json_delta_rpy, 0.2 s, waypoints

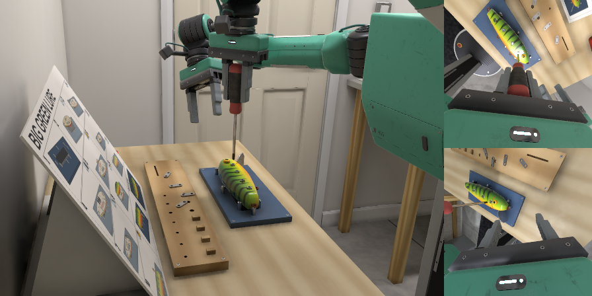R 513 -240 112, 0 49 -87, 50 -75 -43, 70. L 483 -99 190, 0 1 -100, 68 -73 -1, 29. Base. Camera 747 725 387, -26 -90 -34, -96 27 3

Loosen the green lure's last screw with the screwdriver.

{"right": {"position": {"x": 0.2, "y": -0.1, "z": -0.2}}, "left": {"position": {"x": -0.1, "y": 0.4, "z": 8.8}, "grip": 0.17}}
